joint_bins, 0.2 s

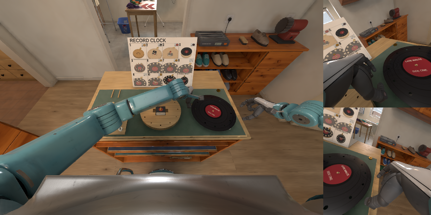R joints -3 90 -24 108 60 -21 58, 431 -434 71, 9 33 -94, 97 -25 0, 47, tips 15 5 123, 15 89 124, 6 43 74. L joints 59 -4 -72 73 27 -61 66, 499 -166 70, -8 -33 -94, -97 25 0, 25, tips 16 -19 107, 16 -74 108, 6 -43 74. Torso joints 366. Base. Head 0 55. Camera 121 0 551, 57 0 -82, 0 -100 0

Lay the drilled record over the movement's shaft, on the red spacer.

128 126 128 127 128 127 126 125 128 128 128 128 128 128 128 128 128 127 128 128 126 127 130 128 72 128 130 129 127 125 129 128 128 128 128 128 128 128 128 128
